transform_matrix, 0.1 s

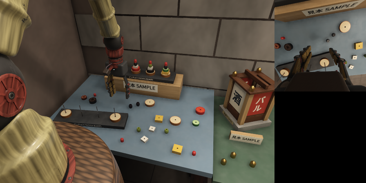R 637 121 102, 0 1 -100, -5 -100 -1, 71. Base. Camera -76 -282 685, 75 32 -58, 36 -93 -5
matrix: 0.999 -0.048 0.003 0.637 -0.048 -0.999 0.007 0.121 0.003 -0.007 -1.000 0.102; gripper: 0.071
base: 0.000 0.000 0.000

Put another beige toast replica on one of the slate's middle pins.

matrix: 0.997 -0.083 0.002 0.668 -0.083 -0.997 0.006 0.073 0.001 -0.006 -1.000 0.089
